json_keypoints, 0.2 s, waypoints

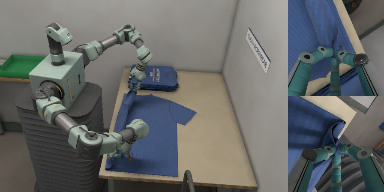R 367 -224 858, -55 -8 -83, -82 -12 56, 4, tips 0 -6 146, 9 7 147, -10 6 146. L 361 259 953, -28 -4 -96, -95 -13 28, 4, tips 0 4 147, 10 -8 147, -10 -8 147. Base. Camera 680 -1157 1936, -14 80 -58, 98 20 4
{"right": {"points": [433.4, -214.8, 957.6, 376.6, -222.9, 851.5, 357.2, -225.6, 864.7], "thumb": [0.0, -6.1, 146.2], "index": [9.1, 7.1, 146.8], "middle": [-9.8, 6.5, 146.3]}, "left": {"points": [394.1, 263.7, 1068.1, 349.4, 257.2, 956.3, 372.2, 260.4, 949.6], "thumb": [0.0, 4.3, 146.7], "index": [9.9, -7.7, 146.7], "middle": [-10.0, -8.4, 147.2]}, "base": [0.0, 0.0, 0.000]}

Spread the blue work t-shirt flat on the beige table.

{"right": {"points": [422.4, -208.5, 957.5, 376.3, -215.9, 844.2, 335.6, -222.3, 872.0], "thumb": [0.0, 19.4, 128.5], "index": [-21.6, -12.3, 119.9], "middle": [21.3, -11.9, 119.6]}, "left": {"points": [375.7, 269.4, 1067.7, 317.7, 260.6, 959.8, 367.3, 267.9, 945.2], "thumb": [0.0, -22.9, 128.1], "index": [-22.0, 12.5, 119.7], "middle": [21.1, 12.6, 119.8]}, "base": [9.7, 0.3, -0.008]}
